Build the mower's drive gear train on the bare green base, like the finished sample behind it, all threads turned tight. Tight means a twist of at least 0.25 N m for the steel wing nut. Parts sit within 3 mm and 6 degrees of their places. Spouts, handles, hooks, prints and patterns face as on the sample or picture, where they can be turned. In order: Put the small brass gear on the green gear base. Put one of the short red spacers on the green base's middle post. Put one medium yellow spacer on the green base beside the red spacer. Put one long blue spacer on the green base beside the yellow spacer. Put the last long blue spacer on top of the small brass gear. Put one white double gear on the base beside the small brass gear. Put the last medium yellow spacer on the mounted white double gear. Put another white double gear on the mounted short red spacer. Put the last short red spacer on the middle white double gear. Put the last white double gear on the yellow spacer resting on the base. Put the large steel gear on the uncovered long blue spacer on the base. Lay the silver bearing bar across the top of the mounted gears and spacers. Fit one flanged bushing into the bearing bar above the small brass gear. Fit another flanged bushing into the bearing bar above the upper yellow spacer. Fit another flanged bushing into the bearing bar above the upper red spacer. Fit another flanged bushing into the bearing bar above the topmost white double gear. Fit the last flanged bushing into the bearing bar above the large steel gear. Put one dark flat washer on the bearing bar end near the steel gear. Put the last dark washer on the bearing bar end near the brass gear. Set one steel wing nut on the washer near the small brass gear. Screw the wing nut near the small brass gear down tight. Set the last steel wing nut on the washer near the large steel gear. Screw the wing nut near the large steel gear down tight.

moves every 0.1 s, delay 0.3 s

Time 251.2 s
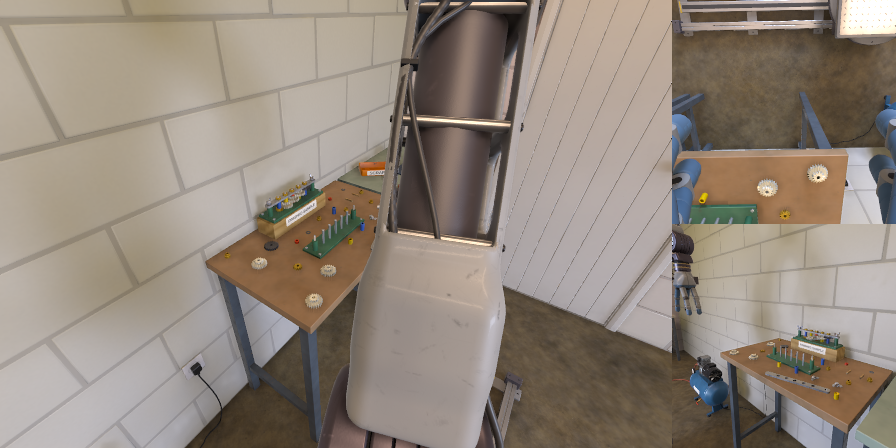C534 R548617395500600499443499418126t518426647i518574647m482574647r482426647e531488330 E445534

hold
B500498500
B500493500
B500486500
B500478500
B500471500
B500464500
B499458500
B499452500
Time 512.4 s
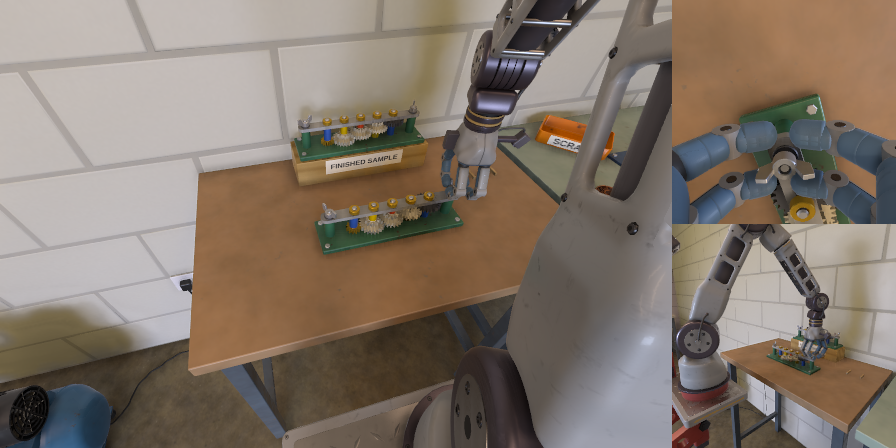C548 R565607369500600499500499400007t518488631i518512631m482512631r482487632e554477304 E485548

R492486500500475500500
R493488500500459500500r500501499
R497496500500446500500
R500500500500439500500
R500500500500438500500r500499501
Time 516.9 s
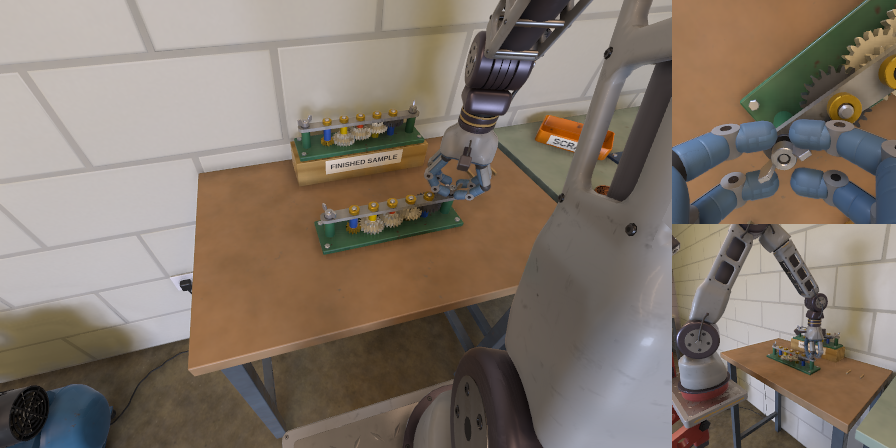C548 R563608369500600499407500536007t518488631i518511631m482512631r482488630e553477304 E485548

R500500500500559500500
R500500500500559500500
R500500500500560500500
R500500500500560500500
R500500500500559500500r500500501
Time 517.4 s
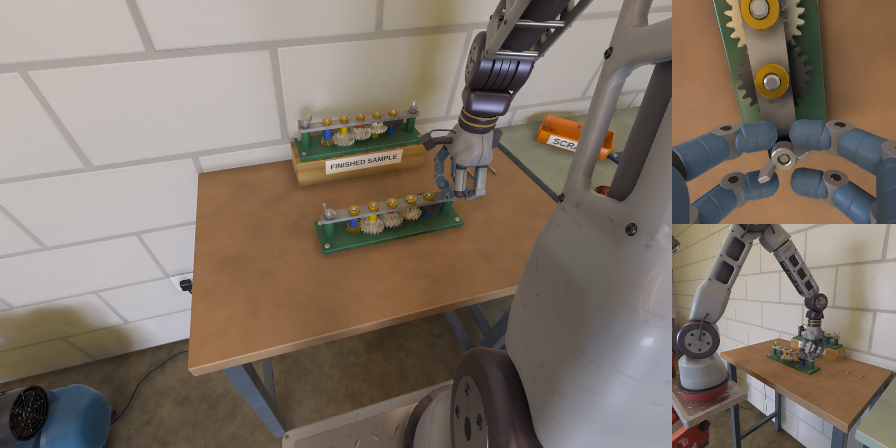C548 R563608369500600499496501600007t518488631i518512631m482512631r482488630e553477304 E485548

R500499500500559500500
R500499500500560500500
R500500500500560500500
R500500500500559500500
R500500500500559500500
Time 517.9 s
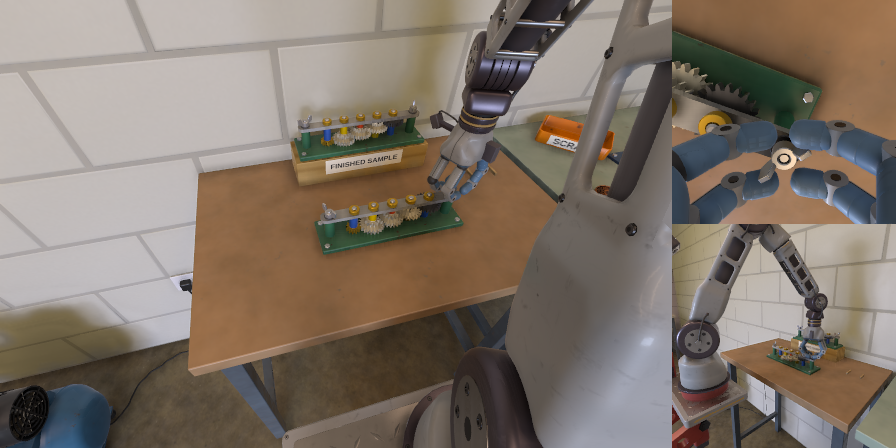C548 R563608369500600499585501552007t518488631i518512631m482512631r482488631e553477304 E485548

R500500500500560500500r500500499
R501500500500560499500
R503500501500559499500
R504499502500559500500
R506499501500560500500
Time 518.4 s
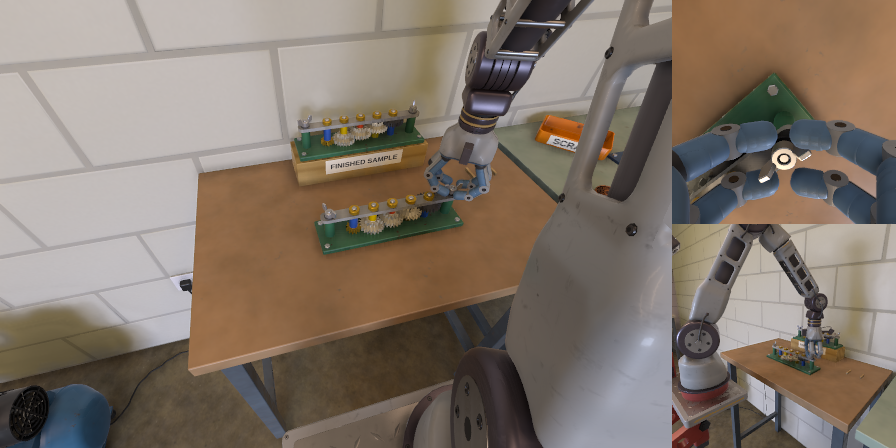C548 R563608369500600499592500461007t518488631i518512631m482512631r482488631e553477304 E485548

R506499499500556500500
R505499499500536500500r500502499
R502499499500514500500r500503499
R501500500
Ri500499500
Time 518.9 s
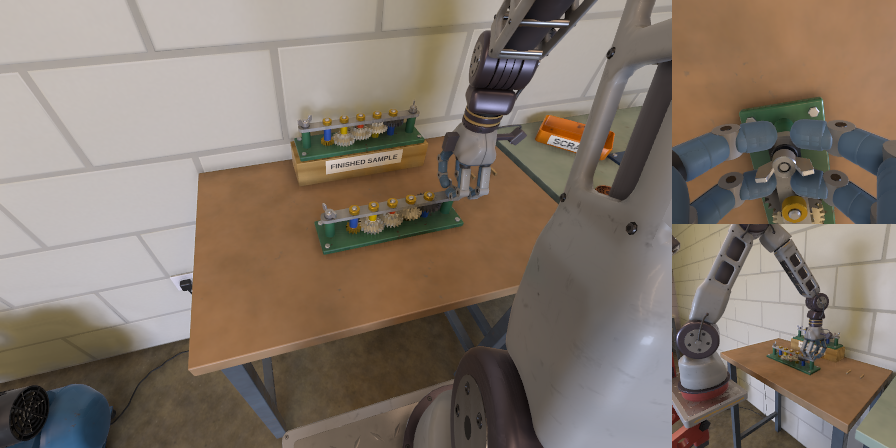C548 R565608369500600499505499400008t518488631i518512631m482512631r482487631e554477304 E485548

R500499500500498500500
R496492500500488500500r500502499
R492486500500475500500
R493489500500459500500
R497496500500446500500r500499500
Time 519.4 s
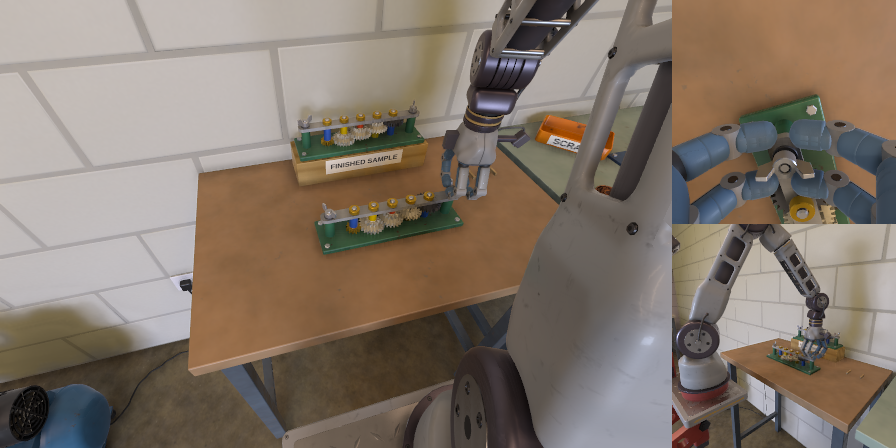C548 R565607369500600499502499400007t518488631i518511631m482512631r482488631e554477304 E485548

R500500500500439500500
R500500500500438501500
R500500500500438500500
R500500500500438500500
R500500500500438500500
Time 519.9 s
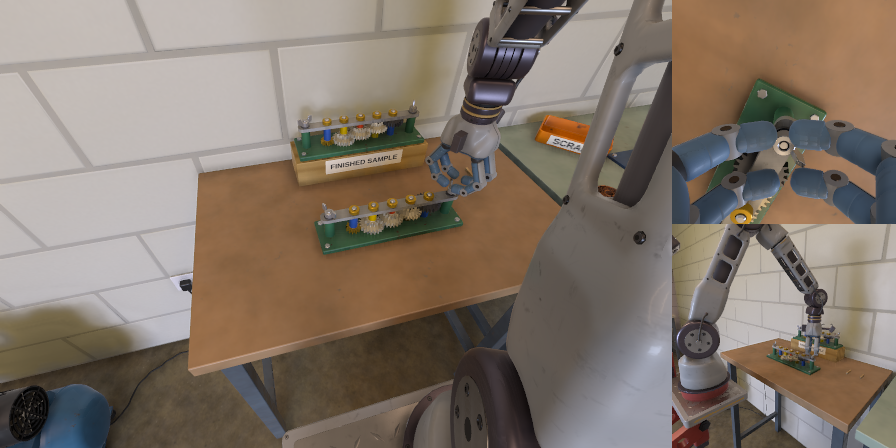C548 R563604369500600500576499436007t518488631i518511631m482512631r482489630e552476301 E485548

R501500500500438500500
R500500500500438500500
R500500500500438500500
R500500500499437500500
R500500500499437500500
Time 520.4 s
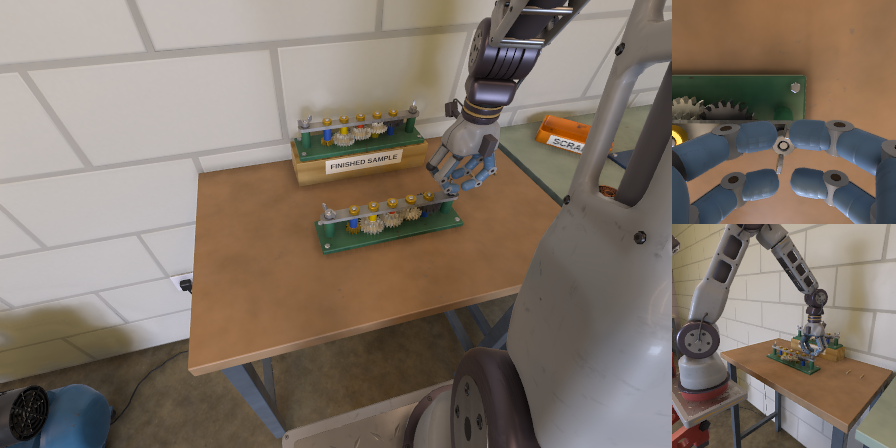C548 R563604369500600500592500539007t518488631i518511631m482512631r482488630e553475301 E485548

R500500500500438500500
R500500500500438500500
R500500500500438500500
R500500500500438500500
R500500500500438500500
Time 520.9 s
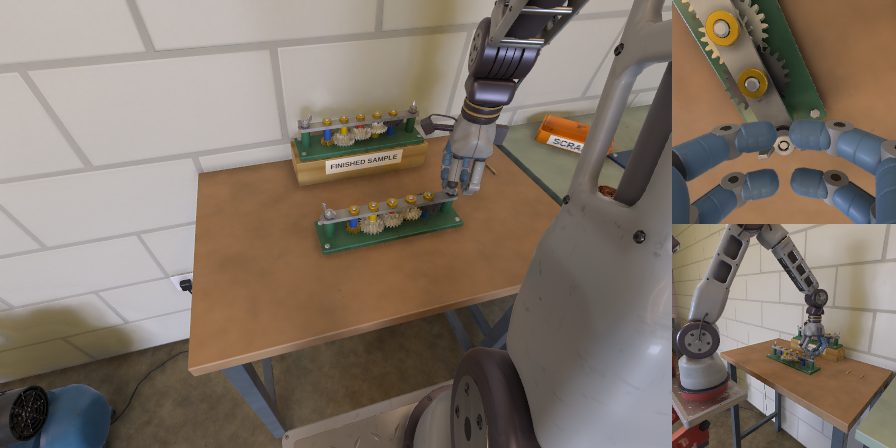C548 R563604369500600499516501599007t518488631i518511631m482512631r482488630e553476301 E485548

R500500500500438500500
R500500500500438500500
R500500500500438500500
R500500500500438500500
R500500500500438500500
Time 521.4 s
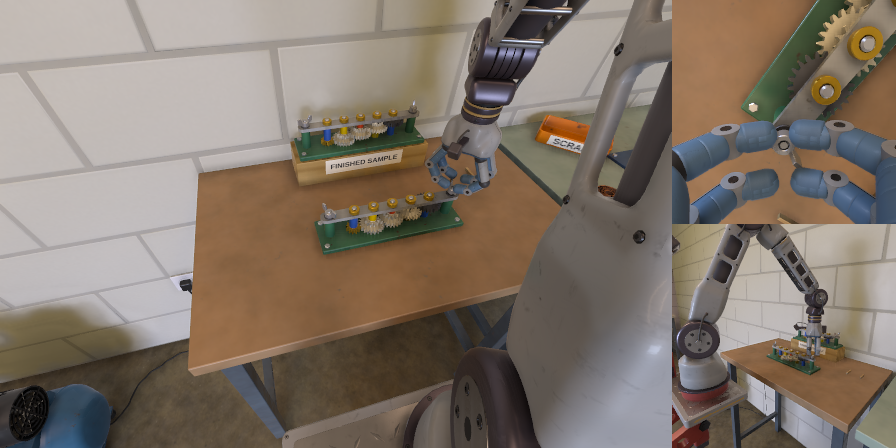C548 R563604369500600499413500549007t518488631i518511631m482512631r482488630e553476301 E485548

R500500500500438499500
R500500500500437499500
R500500500500437500500
R500500500500442500500
R500500500500463500500
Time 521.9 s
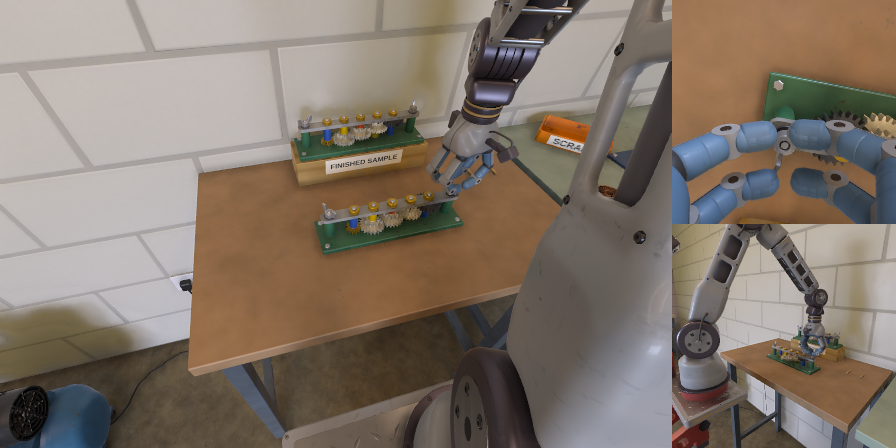C548 R563604369500600499417500444007t518488631i518511631m482512631r482488630e553476301 E485548

R500500500500485500500
hold
hold
R500508500500503500500
R500515500500509500500
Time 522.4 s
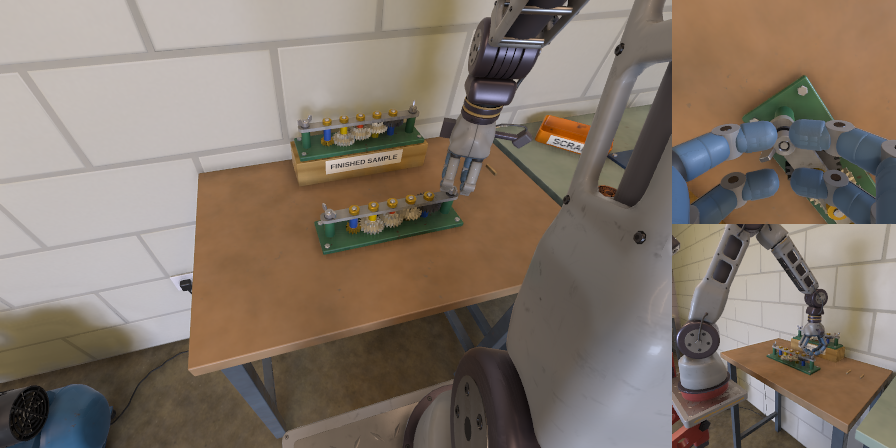C548 R563604369500600499470500405007t518488631i518511631m482512631r482488630e553476301 E485548

R500513500500527500500
R500504499500546500500
R500500500500557500500
R500500500500559500500i500501500r500500501
R500500500500559500500
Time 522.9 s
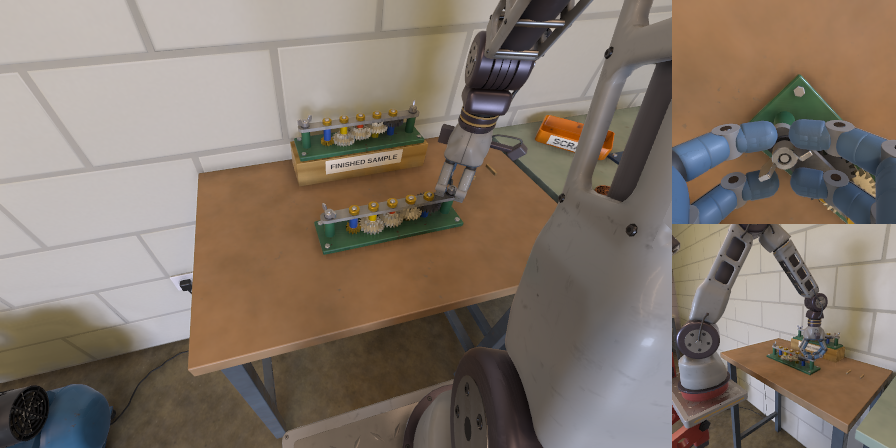C548 R563608369500600499446500416007t518488631i518511631m482512631r482489630e553477304 E485548

R500500500500560500500
R500500500500560500500
R500500500500559500500r500499500
R500500500500559500500
R500500500500560500500
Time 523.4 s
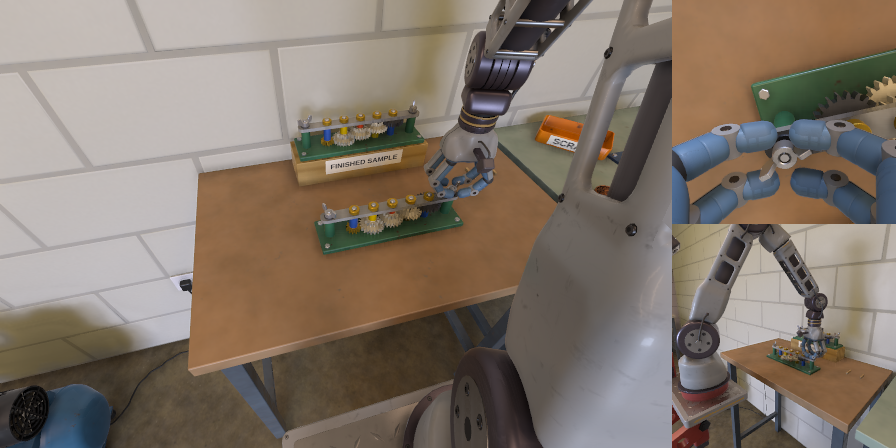C548 R563608369500600499400500505007t518488631i518511630m482512631r482489631e553477304 E485548

R500500500500560500500
R500500500500559500500
R500500500500559500500
R500500500501560500500
R500500500501560500500
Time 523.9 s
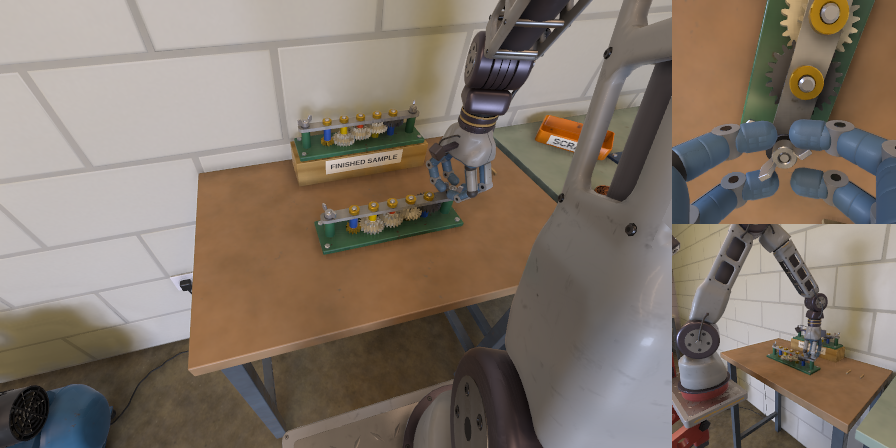C548 R563608369500600499456501590007t518488631i518511630m482512631r482488631e553477304 E485548

R500500500500559500500
R500501500500559500500
R500500500500560500500
R500500500500560500500
R500500500500560500500i500501501
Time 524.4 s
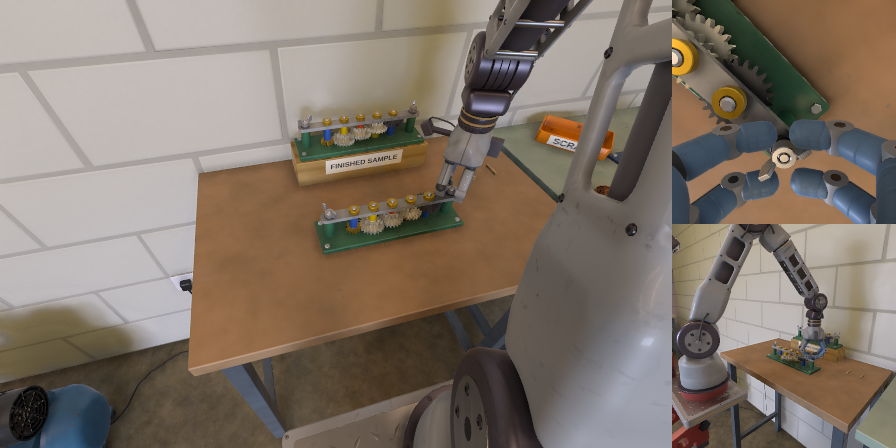C548 R563608369500600499556501583007t518488631i518511630m482512631r482488631e553477304 E485548

R500500500501559500500
R500500500501559500500
R500500500500559500500
R501500500500560500500
R502500501500560500500
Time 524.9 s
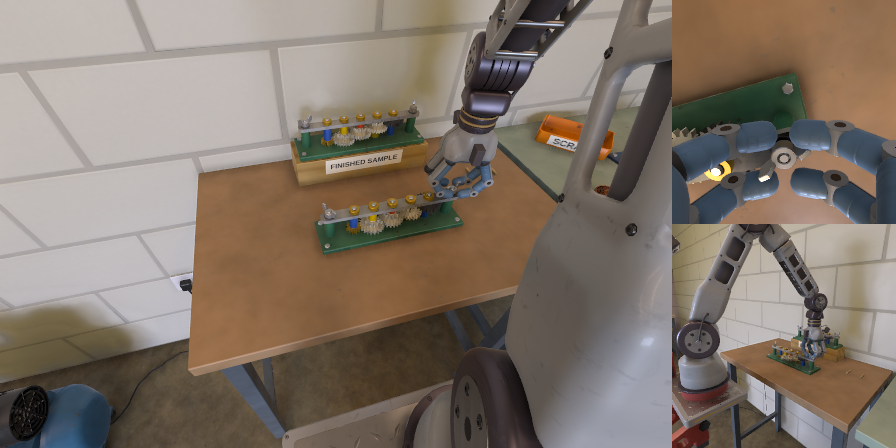C548 R563608369500600500600500492007t518488631i518512631m482512631r482488631e553477304 E485548

R504500502500560500500
R506499501500559500500
R507499499500555500500i500500499r500501500
R505499499500536500500
R502500499500515500500
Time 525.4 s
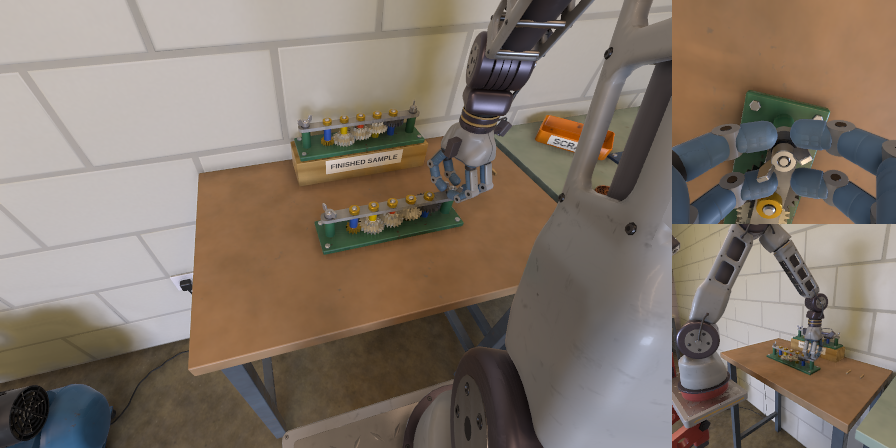C548 R564608369500600499550499414008t518488631i518512631m482512631r482487631e553477304 E485548

Rr500503499
hold
hold
R496493500500488500500r500503499
R492486500500474500500
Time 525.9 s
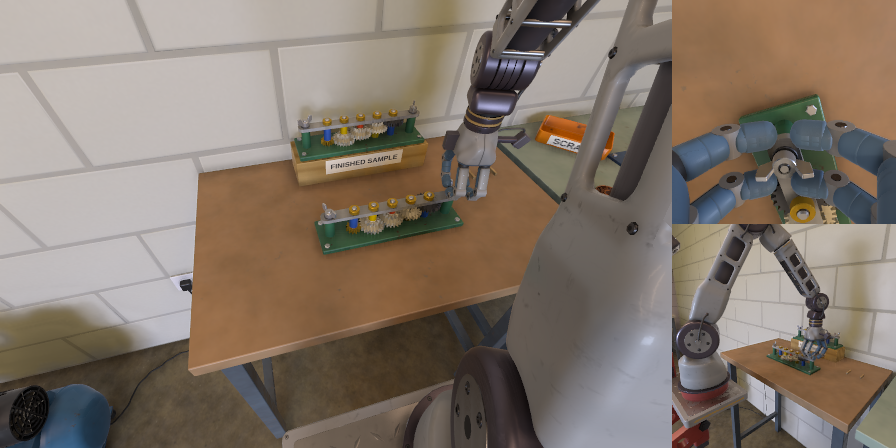C548 R565608369500600499499499400008t518488631i518512630m482512631r482487631e554477304 E485548

R493488500500457500500r500501499
R497495500500445500500r500499500
R500500500500439500500
R500500500500438500500
R500501500500438500500
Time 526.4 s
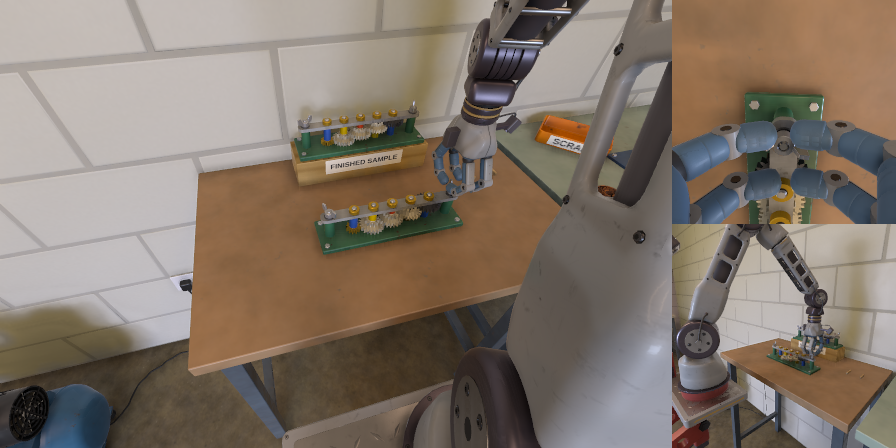C548 R563604369500600499542499409008t518488631i518512630m482512631r482490630e553476302 E485548

R500500500500438500500
R500500500500438500500
R500500500500438500500
R500500500500438500500
R500500500500438500500
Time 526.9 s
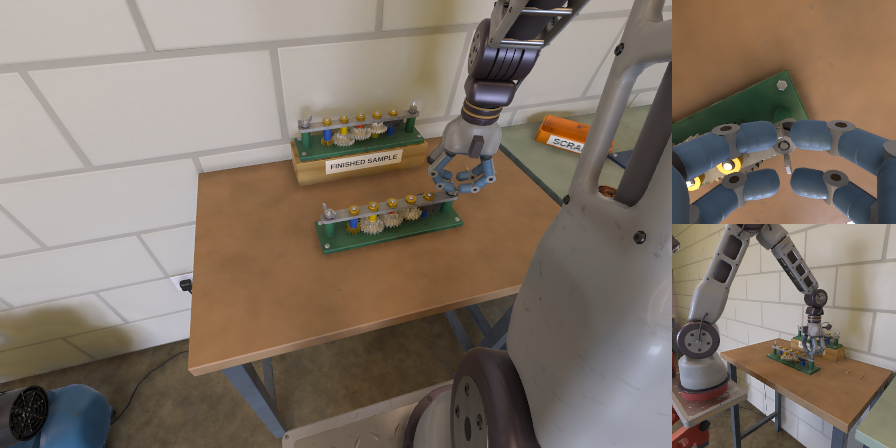C548 R563604369500600500600500497008t518488631i518512630m482512631r482489630e553476301 E485548

R500500500499438500500
R500500500499438500500
R500500500500438500500
R500500500500438500500
R500500500500438500500
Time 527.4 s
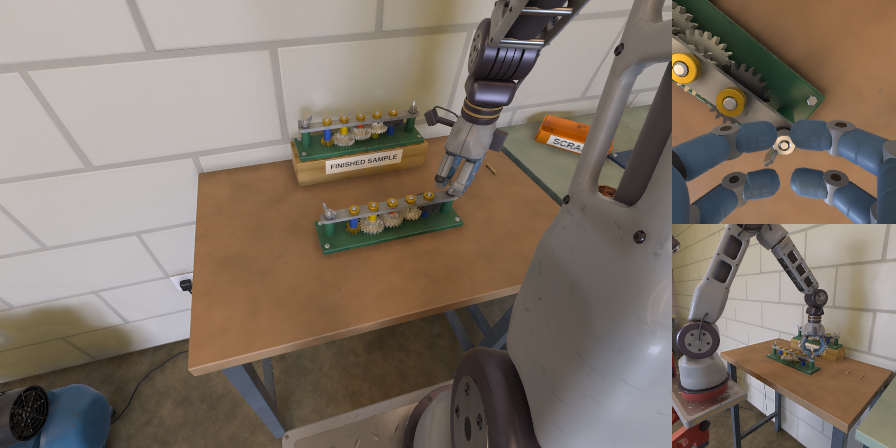C548 R563604369500600499548501588008t518488631i518512630m482512631r482489630e553476301 E485548

R500500501500437500500
R500500500500437500500
R500500500500438500500
R500500500500438500500
R500500500500438500500
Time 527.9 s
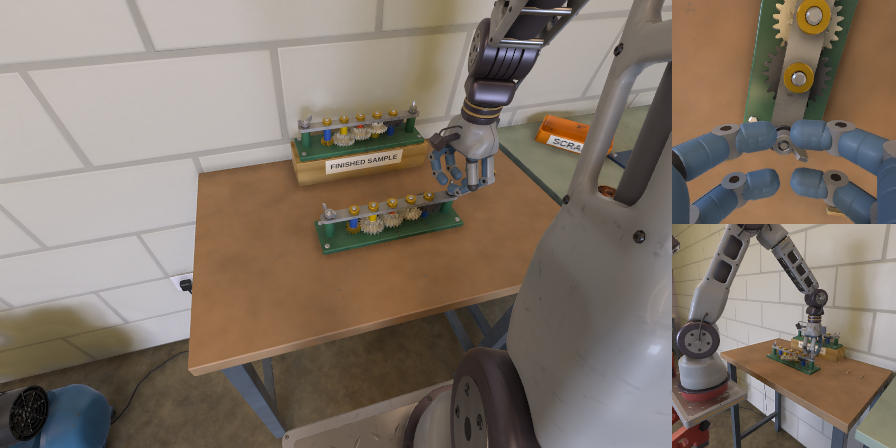C548 R563604369500600499442500582008t518488631i518512630m482512631r482489630e553476302 E485548

R500500500500438500500
R500500500500438500500
R500500500500438500500
R500500500500438499500
R500500500500438499500
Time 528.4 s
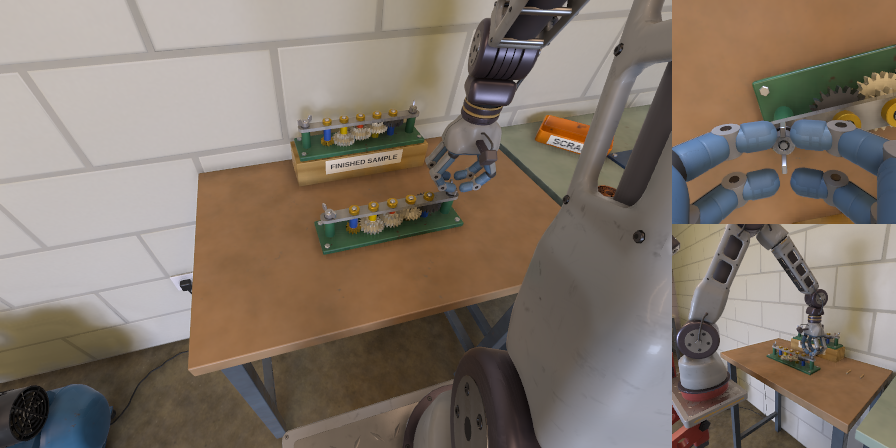C548 R563604369500600499401500485008t518488631i518512630m482512631r482489630e553476302 E485548

R500500500500442500500
R500500500500462500500
R500500500500485500500
hold
R500500500500500500500
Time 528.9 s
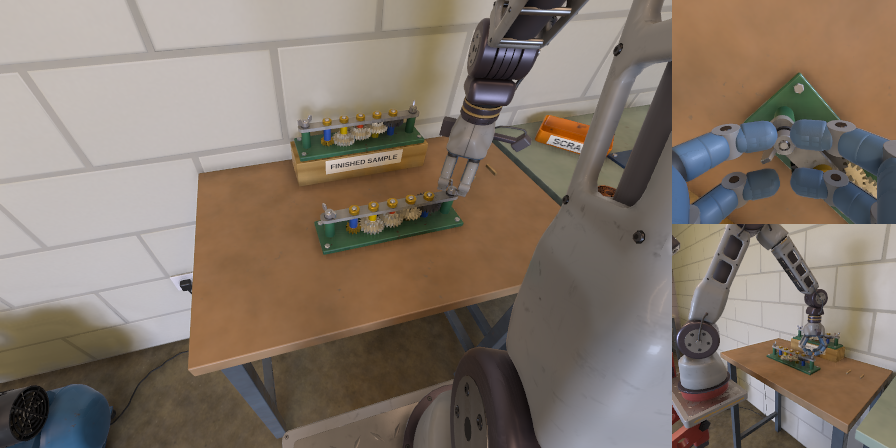C548 R563604369500600499464499407008t518488631i518512630m482512631r482489630e553476302 E485548

R500501500
R500508500500502500500
R500515500500508500500
R500512500500528500500
R500504500500547500500
R500500500500557500500
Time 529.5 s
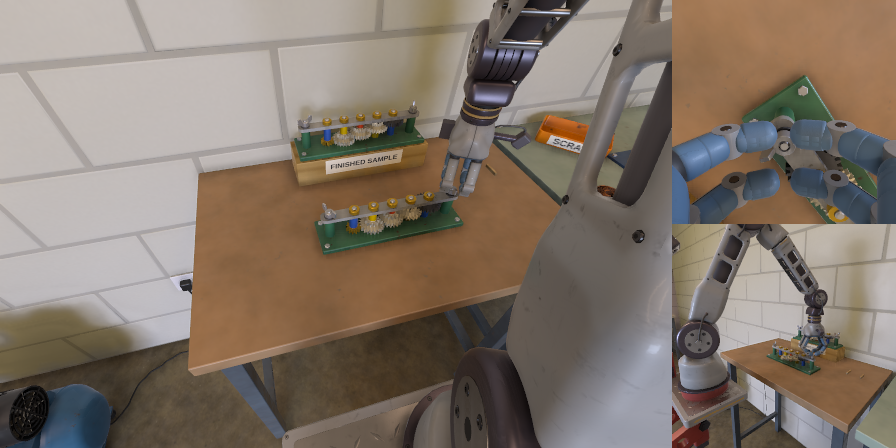C548 R563605369500600499469500405008t518488631i518512630m482512631r482489630e553476302 E485548

R500500500500559500500
R500500500500559500500i500500501r500499500
R500500500500559500500
R500500500500560500500
R500500500500560500500
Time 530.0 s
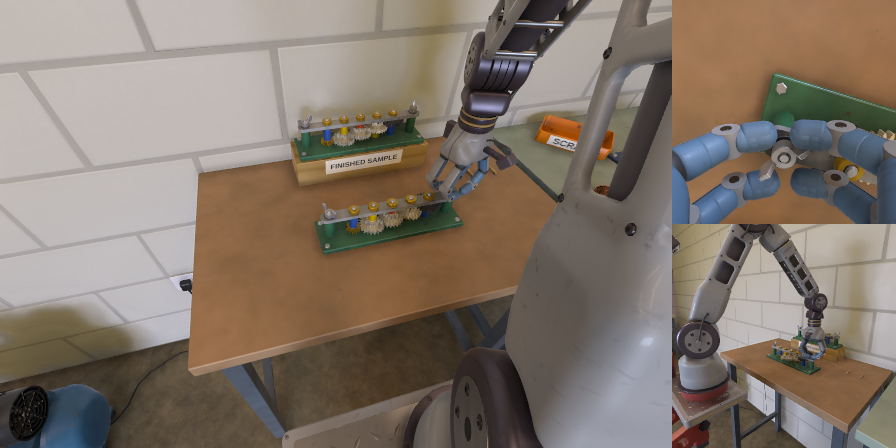C548 R563608369500600499411500454007t518488631i518512630m482512631r482489630e553477304 E485548

R500500500500560500500
R500500500500559500500
R500500500500559500500
R500500500500560500500
R500500500500560500500
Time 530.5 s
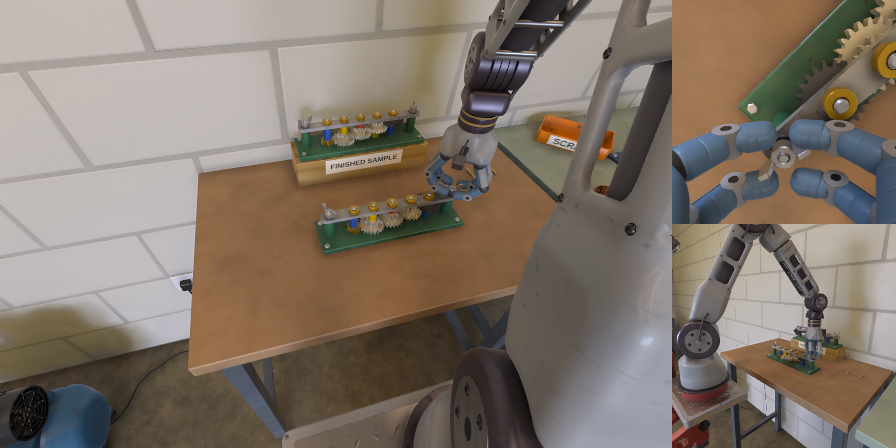C548 R563608369500600499416501555007t518488631i518511631m482512631r482488630e553477305 E485548

R500500500500559500500
R500500500500559500500
R500500500500560500500r500500501
R500500500500560500500
R500500500500559500500
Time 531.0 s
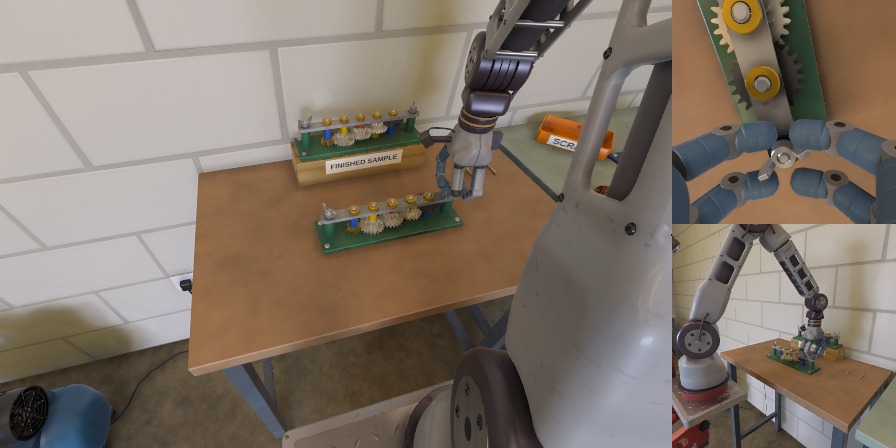C548 R563608369500600499507501600007t518488631i518511631m482512631r482488630e553477305 E485548

R500500500500559499500
R500501500500560499500r500499500
R500501500500560500500
R500500500501559500500
R500500500500559500500r500499500
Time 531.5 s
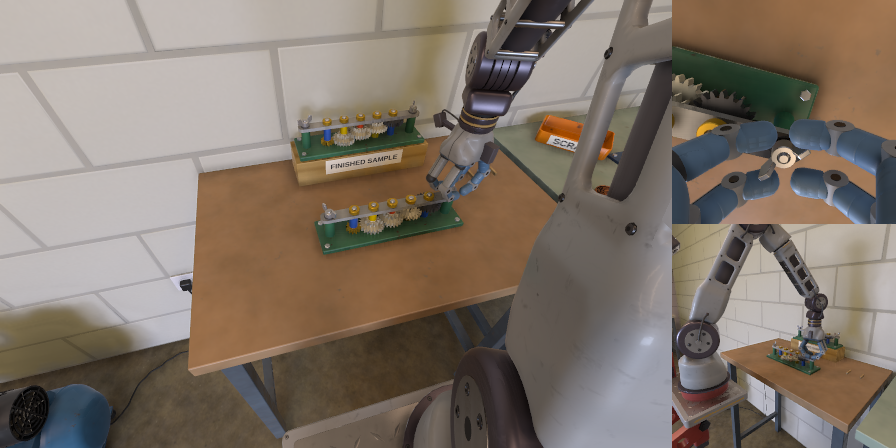C548 R563608369500600499590501543007t518488631i518511631m482512631r482489631e553477304 E485548

R500500500500560500500
R502500501500560500500
R504499502500559500500i500500499
R506499501500559500500
R507499499500556500500
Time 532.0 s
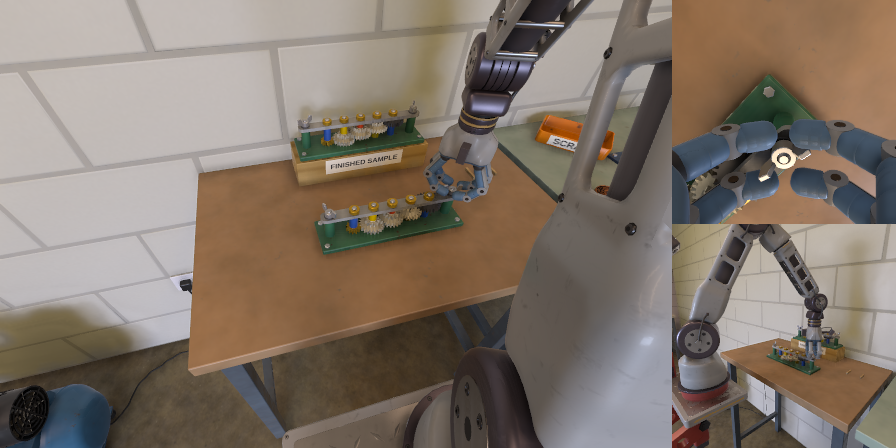C548 R563608369500600499582500442007t518488631i518512631m482512631r482488631e553477304 E485547

R505500499500536500500r500502499
R502500499500514500500
Ri500500501
R501500500500500500500r500503499
hold
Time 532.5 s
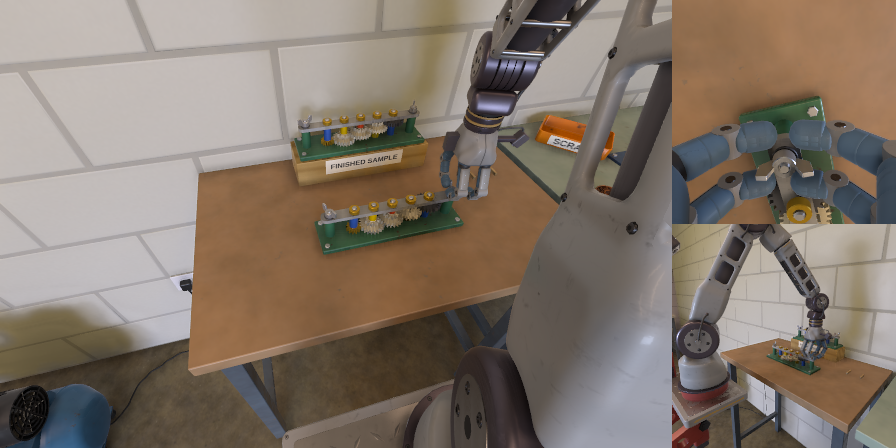C548 R565608369500600499502499400007t518488631i518511630m482512631r482486631e554477304 E485548

R500499500500498500500r500503498
R496493500500488500500
R492487500500475500500
R493489500500458500500r500501500
R497495500500446500500r500499501
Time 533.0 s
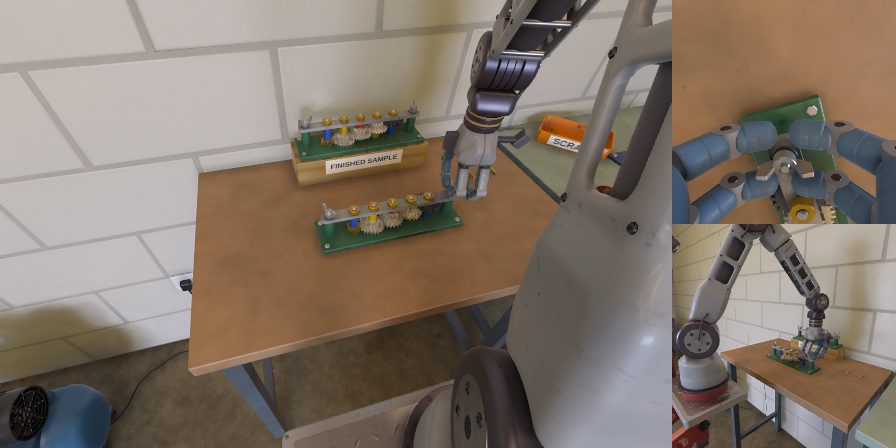C548 R565608369500600499502499400007t518488631i518512631m482512631r482488631e554477304 E485548

R500500500500440500500
R500500500500438500500
R500500500500438500500
R500500500500438500500
R500500500500438500500
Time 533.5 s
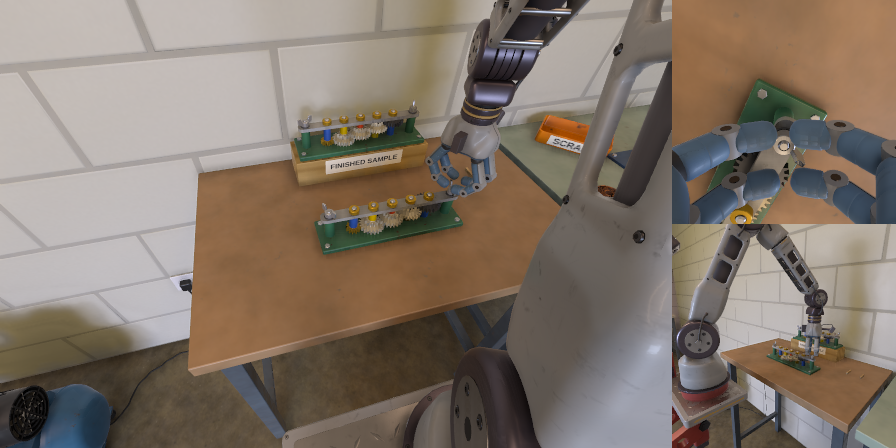C548 R563604369500600500576500435007t518488631i518512631m482512631r482489630e553476302 E485548

R500500500500437500500
R500500500500438500500
R500500500500438500500
R500500500500438500500
R500500500500438500500
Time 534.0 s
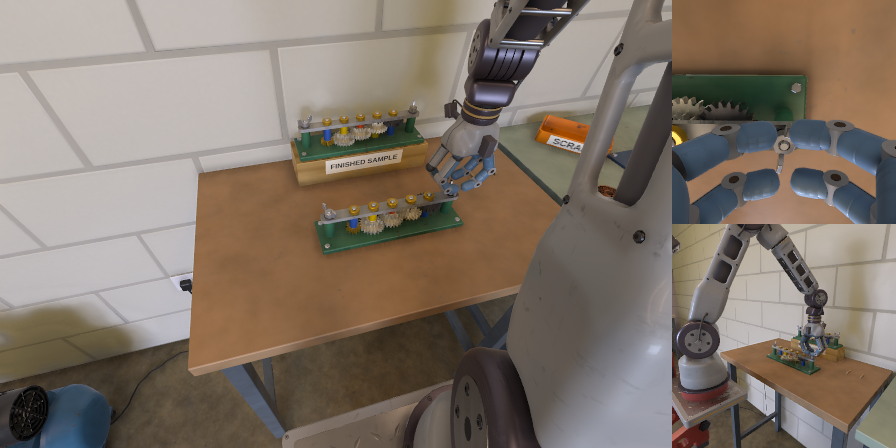C548 R563604369500600500592500540007t518488631i518512631m482512631r482489630e553476302 E485548

R500500500500438500500
R500500500499438500500
R501500500499437500500
R500500500500437500500
R500500500500438500500
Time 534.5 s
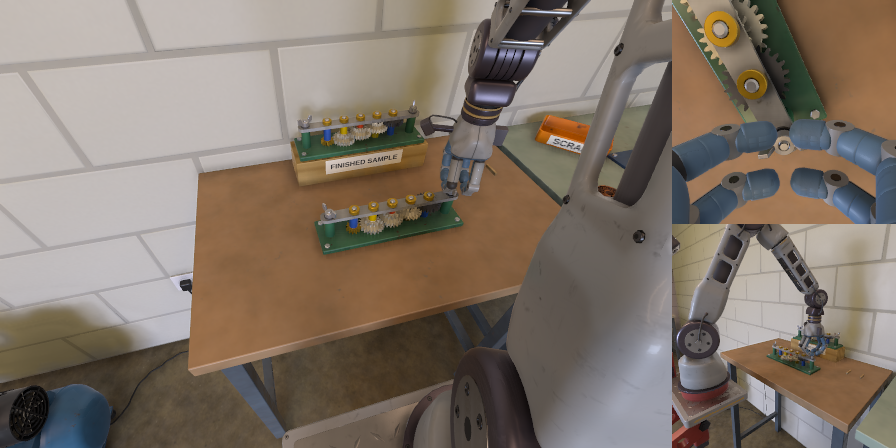C548 R563604369500600500506500600007t518488631i518512631m482512631r482489630e553476302 E485548

R500500500500438500500
R500500500500438500500
R500500500500438500500
R500500500500438500500
R500500500500438500500
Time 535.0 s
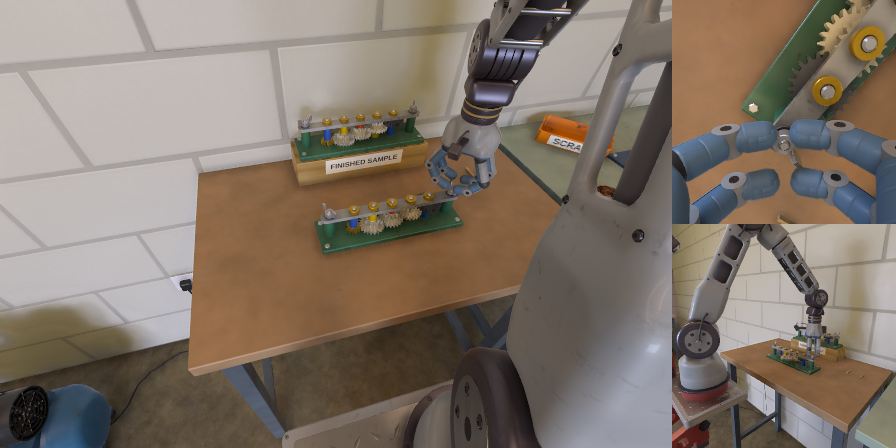C548 R563604369500600499413500549007t518488631i518512631m482512631r482489630e553476302 E485548

R500500500500438500500
R500500500500438500500
R500500500500438500500
R500500500500442500500
R500500500500462500500
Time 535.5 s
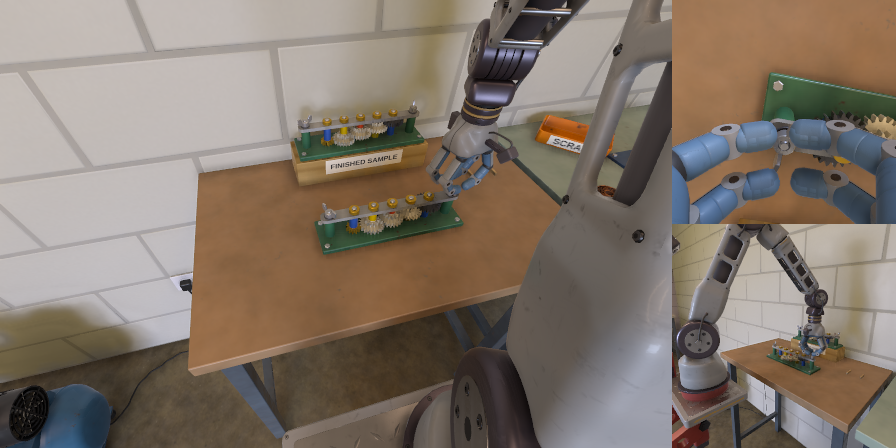C548 R563604369500600499417499444007t518488631i518512631m482512631r482489630e553476302 E485548

R500500500
R500500500500497500500
hold
hold
R500508500500503500500
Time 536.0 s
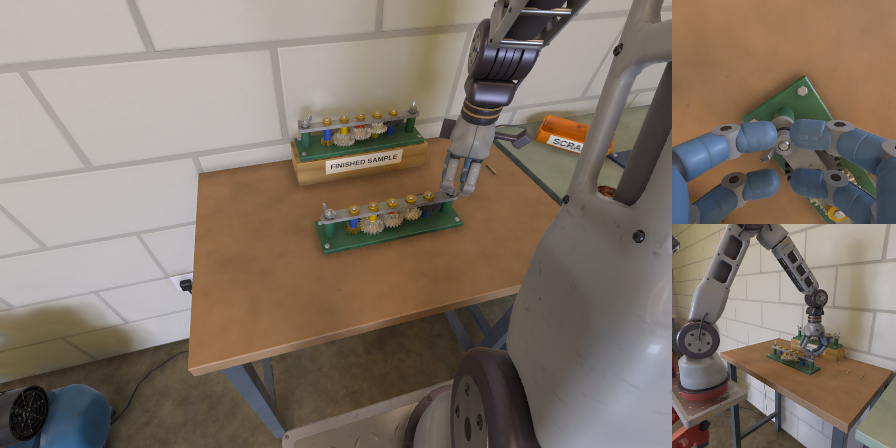C548 R563604369500600499469499405007t518488631i518512631m482512631r482489630e553476302 E485548

R500515500500509500500
R500513500500527500500
R500504500500546500500
R500500500500557500500
R500500500500560500500
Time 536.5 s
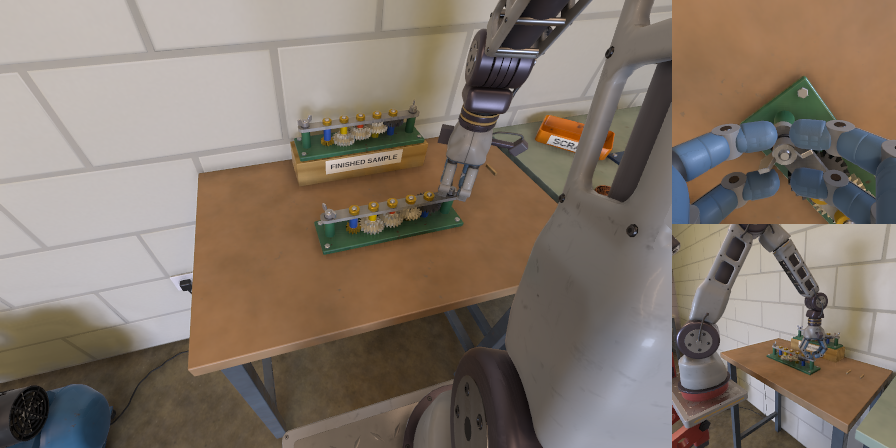C548 R563607369500600499465499406007t518488631i518512631m482512631r482489630e553477304 E485547

R500500500500560500500
R500500500500559500500
R500500500500559500500
R500500500500560500500i500500499r500499501
R500500500500560500500
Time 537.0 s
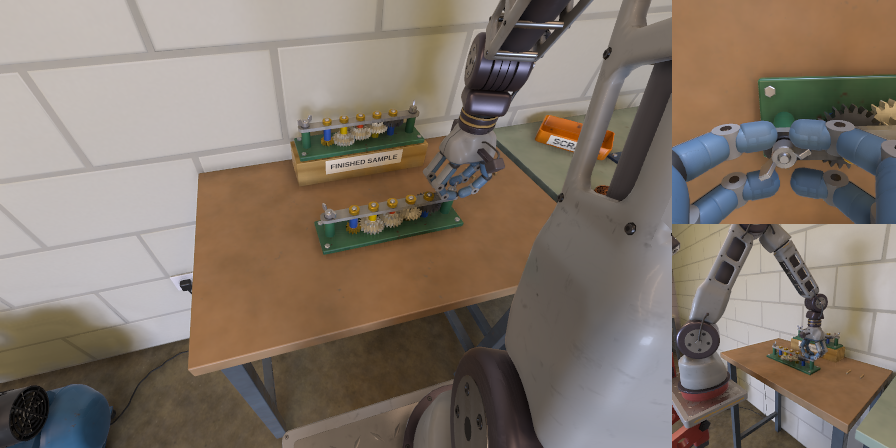C548 R563608369500600499401500484007t518488631i518511631m482512631r482489630e553477305 E485548

R500500500500559500500
R500500500500559500500
R500500500500560500500i500501500r500499500
R500500500500560500500
R500500500500559500500
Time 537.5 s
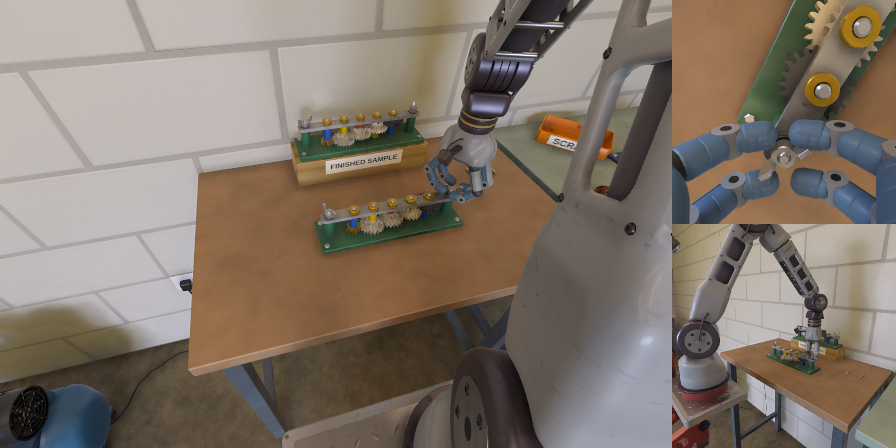C548 R563608369500600499437501578007t518488631i518511630m482512631r482488631e553477305 E485548

R500500500500559500500
R500500500500560500500
R500500500500560500500
R500500500500559500500
R500500500501559500500
